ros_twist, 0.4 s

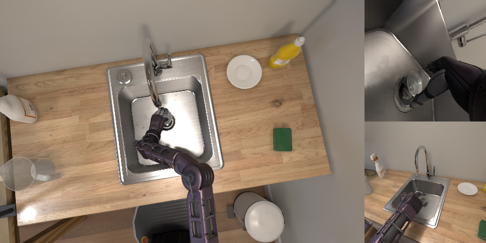R 629 -82 805, 19 -35 -92, 95 -15 26, 81, tips 12 -8 104, 18 87 105, 3 88 105, -11 88 102, -24 86 87. Camera 477 -157 1890, 12 -2 -99, -16 -99 0

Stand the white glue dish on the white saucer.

twist: {linear: {x: 0.013, y: -0.006, z: -0.006}, angular: {x: -0.53, y: 0.13, z: 0.29}}
gripper: {position: 0.081}
thumb: {thumb_x: 0.000, thumb_y: 0.000, thumb_z: 0.000}
index: {index_x: 0.000, index_y: 0.000, index_z: 0.000}
middle: {middle_x: 0.000, middle_y: 0.000, middle_z: 0.000}
ring: {ring_x: 0.000, ring_y: 0.000, ring_z: 0.000}
little: {little_x: 0.000, little_y: 0.000, little_z: 0.000}
